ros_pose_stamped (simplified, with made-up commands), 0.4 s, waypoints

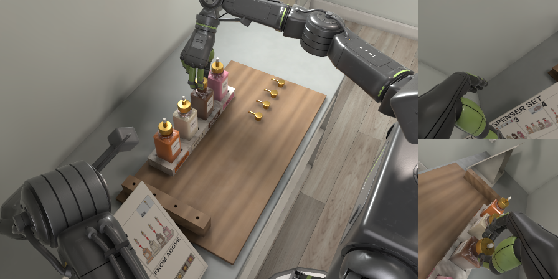R 592 -234 172, 1 1 -100, -11 99 1, 28, tips 15 26 125, 24 69 125, 6 71 125, -10 43 56, -22 42 51. L 467 355 411, 0 0 -100, -100 0 0, 96, tips 15 12 123, 21 -106 124, 4 -106 125, -13 -107 122, -28 -104 102. Base. Camera 158 455 920, 32 -54 -78, -86 -51 -1
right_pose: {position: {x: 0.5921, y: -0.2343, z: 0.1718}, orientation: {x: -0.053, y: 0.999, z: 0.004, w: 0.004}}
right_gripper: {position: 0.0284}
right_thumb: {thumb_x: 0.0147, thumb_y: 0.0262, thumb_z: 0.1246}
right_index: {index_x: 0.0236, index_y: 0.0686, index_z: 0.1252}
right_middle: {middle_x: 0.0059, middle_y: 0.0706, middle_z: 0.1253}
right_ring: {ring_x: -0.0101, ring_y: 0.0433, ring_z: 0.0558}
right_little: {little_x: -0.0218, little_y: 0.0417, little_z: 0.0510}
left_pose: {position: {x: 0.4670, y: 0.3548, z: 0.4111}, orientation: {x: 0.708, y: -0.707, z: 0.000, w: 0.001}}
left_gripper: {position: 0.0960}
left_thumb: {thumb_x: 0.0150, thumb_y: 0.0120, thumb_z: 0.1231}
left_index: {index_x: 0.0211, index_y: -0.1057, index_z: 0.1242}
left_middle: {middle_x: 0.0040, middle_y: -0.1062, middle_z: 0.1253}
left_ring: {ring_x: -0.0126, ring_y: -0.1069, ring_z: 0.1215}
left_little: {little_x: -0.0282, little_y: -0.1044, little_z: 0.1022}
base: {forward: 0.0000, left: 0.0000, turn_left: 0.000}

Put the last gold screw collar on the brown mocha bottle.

right_pose: {position: {x: 0.5918, y: -0.2348, z: 0.1644}, orientation: {x: -0.053, y: 0.999, z: 0.004, w: 0.004}}
right_gripper: {position: 0.0130}
right_thumb: {thumb_x: 0.0166, thumb_y: 0.0413, thumb_z: 0.1205}
right_index: {index_x: 0.0226, index_y: 0.0616, index_z: 0.1242}
right_middle: {middle_x: 0.0057, middle_y: 0.0635, middle_z: 0.1232}
right_ring: {ring_x: -0.0103, ring_y: 0.0436, ring_z: 0.0556}
right_little: {little_x: -0.0212, little_y: 0.0410, little_z: 0.0510}
left_pose: {position: {x: 0.4666, y: 0.3550, z: 0.4112}, orientation: {x: 0.708, y: -0.707, z: 0.001, w: 0.002}}
left_thumb: {thumb_x: 0.0150, thumb_y: 0.0119, thumb_z: 0.1231}
base: {forward: 0.0000, left: 0.0001, turn_left: 0.000}
